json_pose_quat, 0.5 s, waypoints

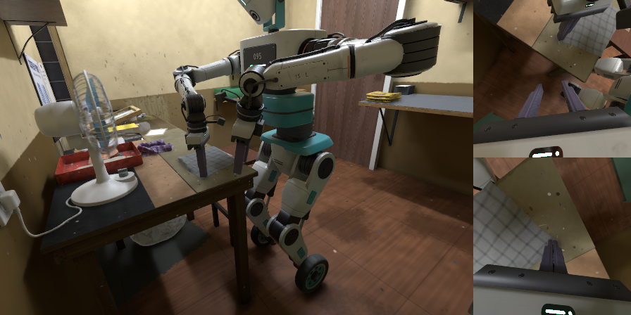R 432 27 766, 0 0 -100, 62 78 -1, 0. L 379 210 854, -1 -34 -94, -74 -63 23, 50. Base. Camera 707 748 1134, -47 -80 -38, -85 53 -6
{"right": {"position": [0.432, 0.027, 0.766], "rotation": [0.001, -0.329, -0.944, 0.003], "gripper": 0.000}, "left": {"position": [0.379, 0.210, 0.854], "rotation": [0.159, 0.900, -0.402, 0.066], "gripper": 0.050}, "base": [0.000, 0.000, 0.000]}

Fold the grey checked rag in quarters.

{"right": {"position": [0.429, 0.027, 0.761], "rotation": [0.003, -0.386, -0.923, 0.002], "gripper": 0.005}, "left": {"position": [0.380, 0.210, 0.854]}}
